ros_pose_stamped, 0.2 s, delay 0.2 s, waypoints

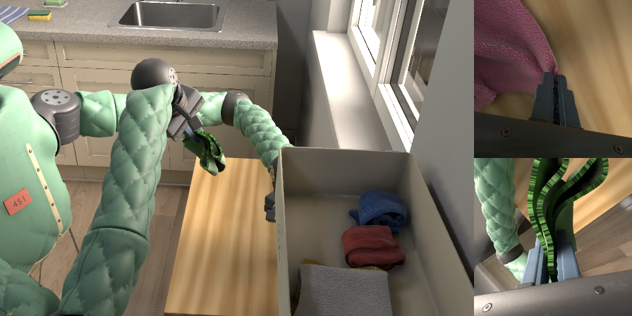R 545 133 351, 21 51 -83, -31 -77 -55, 10. L 769 165 67, 5 -2 -100, -89 45 -6, 3. Camera 897 -751 933, -23 79 -56, 96 29 3
right_pose: {position: {x: 0.5446, y: 0.1330, z: 0.3506}, orientation: {x: -0.940, y: 0.184, z: -0.055, w: 0.282}}
right_gripper: {position: 0.0098}
left_pose: {position: {x: 0.7686, y: 0.1652, z: 0.0672}, orientation: {x: -0.525, y: 0.850, z: -0.022, w: 0.017}}
left_gripper: {position: 0.0031}

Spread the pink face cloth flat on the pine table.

right_pose: {position: {x: 0.5785, y: 0.0912, z: 0.4206}, orientation: {x: -0.942, y: 0.186, z: -0.054, w: 0.275}}
right_gripper: {position: 0.0055}
left_pose: {position: {x: 0.7443, y: 0.2102, z: 0.0872}, orientation: {x: -0.503, y: 0.864, z: -0.019, w: 0.011}}
left_gripper: {position: 0.0056}
